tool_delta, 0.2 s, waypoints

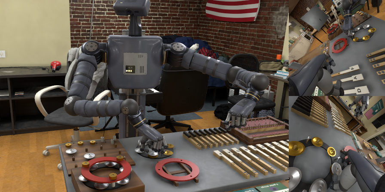R 53 570 1132, -1 100 -9, 97 -2 -26, 23, tips 17 21 106, 17 72 108, 6 44 65, -10 41 59, -22 41 53. L 383 453 1135, 0 100 0, 82 0 57, 31, tips 16 -15 107, 16 -79 108, 6 -44 74, -9 -40 66, -21 -39 59. Base. Camera 584, 1 27 96, 100 -3 0

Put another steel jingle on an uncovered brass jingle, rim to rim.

R501500508500501501485t500504499i501495498m500499501r500499501l501499501 L501500500500500500499t500500500i500500500m500500500r500501500l500500500 B500500500
